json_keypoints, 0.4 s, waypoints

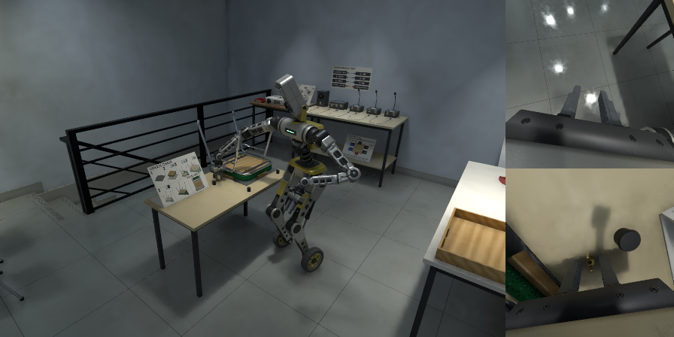R 400 -519 637, 0 0 -100, 100 1 0, 32. L 329 268 720, 52 -7 -85, -14 -99 0, 34. Base. Camera 1430 1507 1720, -51 -76 -40, -83 56 0
{"right": {"points": [400.2, -518.6, 756.6, 373.8, -519.0, 636.6, 426.2, -518.5, 636.5]}, "left": {"points": [266.7, 277.1, 822.1, 325.6, 241.6, 720.1, 333.0, 294.9, 720.1]}, "base": [0.0, 0.0, 0.000]}

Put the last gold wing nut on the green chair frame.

{"right": {"points": [400.5, -518.8, 763.0, 390.7, -518.4, 643.0, 410.8, -518.2, 643.0]}, "left": {"points": [267.1, 277.2, 822.0, 325.9, 241.7, 720.1, 333.4, 295.0, 720.0]}}
